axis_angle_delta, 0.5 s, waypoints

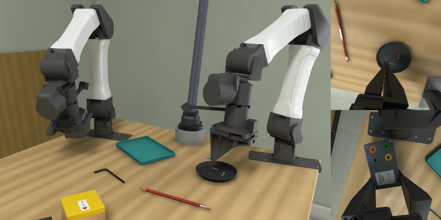R 196 -317 858, -30 -14 -94, -35 94 -3, 59. L 236 120 858, 10 -5 -99, -96 26 -11, 3. Camera 952 222 1178, -91 -30 -27, -32 95 2

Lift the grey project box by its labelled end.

right position: 2.7 5.7 0.9; rotation: 0.19 -0.12 -0.97 18.4; gripper: 5.5
left position: 1.1 -2.5 1.3; rotation: 0.36 -0.49 -0.80 31.8; gripper: 0.0
